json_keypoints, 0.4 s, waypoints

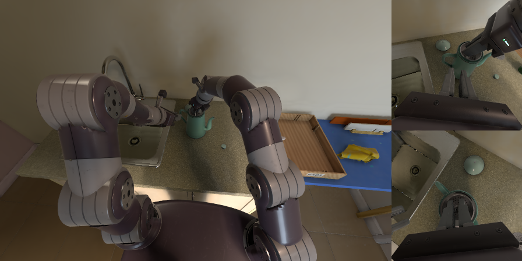R 578 89 164, 29 31 -90, 72 -69 0, 14. L 500 166 190, 67 -34 -66, -45 -89 0, 16. Base. Camera 17 11 711, 61 8 -78, 13 -99 0
{"right": {"points": [542.9, 52.4, 273.0, 565.9, 101.2, 164.5, 590.1, 77.8, 164.4]}, "left": {"points": [419.4, 207.1, 269.1, 491.6, 150.4, 189.8, 507.9, 182.3, 189.8]}, "base": [0.0, 0.0, 0.000]}

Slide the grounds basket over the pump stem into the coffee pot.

{"right": {"points": [542.7, 52.0, 238.1, 570.8, 96.1, 129.6, 585.1, 82.2, 129.5]}, "base": [0.1, 0.1, 0.000]}
